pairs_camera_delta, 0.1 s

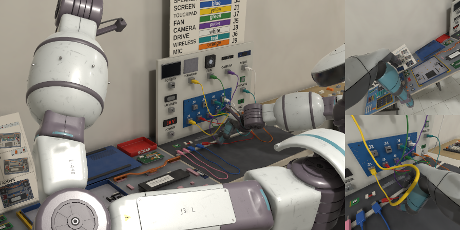R 192 104 2059, -57 70 44, 23 -38 90, 13, tips 24 35 133, 26 81 135, 9 54 93. L -247 -40 1167, -1 93 38, 63 30 -72, 119, tips 21 14 152, 30 -130 154, 6 -130 154. Base. Camera 887, 1 -93 -38

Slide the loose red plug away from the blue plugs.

R: position x=-11 y=+1 z=-6 rotation rx=-0.3 ry=-5.2 rz=-1.8 grip=-2 thumb thumb_x=+0 thumb_y=+1 thumb_z=+0 index index_x=+0 index_y=-2 index_z=+0 middle middle_x=+0 middle_y=+0 middle_z=+0 | L: position x=+0 y=+0 z=+0 | base forward=+0 left=+0 turn_left=+0.0
